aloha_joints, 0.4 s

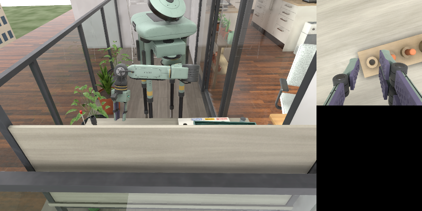R joints -5 111 78 103 85 89 -67, 593 -408 132, 29 -18 -94, -55 -84 -1, 30. Torso joints 618. Base. Camera 1439 -415 807, -78 20 -59, 27 96 -3
[-0.081, 1.939, 1.368, 1.793, 1.490, 1.549, -1.176, 0.25, 0.618, 0.000, 0.000, 0.000]

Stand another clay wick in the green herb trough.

[0.031, 1.906, 1.445, 1.774, 1.551, 1.491, -1.195, 0.25, 0.618, 0.000, 0.000, 0.000]
